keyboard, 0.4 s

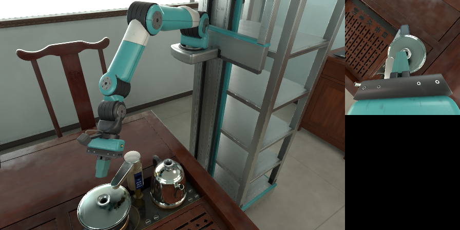R -208 523 449, -13 74 -66, -98 0 20, 0. Camera 714, 0 57 82, 100 -1 0

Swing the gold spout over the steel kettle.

> d11 f23 s4
